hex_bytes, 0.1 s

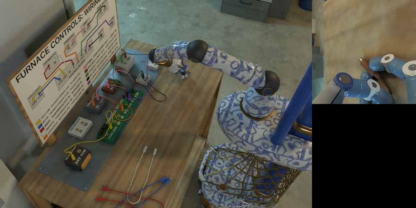R 183 1213 1239, 71 66 24, -63 75 -21, 25, tips 0 28 102, 14 9 141, -12 11 143. Base. Camera 2071, 1 77 63, 100 -1 0

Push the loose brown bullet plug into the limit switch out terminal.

800800800800800800BE98008008007C67D680C7EF7F2820800800800
